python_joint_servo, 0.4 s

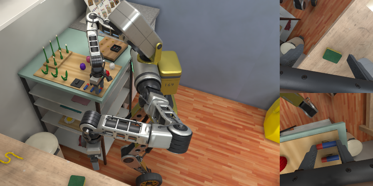R joints 100 32 -107 130 -91 75 -56, 295 -83 32, 0 0 -100, 46 89 0, 49. L joints 28 115 -14 115 116 -94 16, 291 431 209, 0 0 -100, 0 100 0, 110. Torso joints 388. Base. Camera 211 889 1056, -11 -67 -74, -99 11 5
right.servo_j([1.751, 0.556, -1.869, 2.272, -1.584, 1.314, -0.974])
right.gripper.move(0.049)
left.servo_j([0.484, 2.008, -0.251, 1.999, 2.032, -1.644, 0.286])
left.gripper.move(0.110)
torso.move(0.388)
base.move(0.000, 0.000, 0.000)

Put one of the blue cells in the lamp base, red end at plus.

right.servo_j([1.814, 0.609, -1.845, 2.309, -1.512, 1.336, -1.004])
right.gripper.move(0.039)
left.servo_j([0.486, 2.009, -0.251, 2.001, 2.033, -1.644, 0.287])
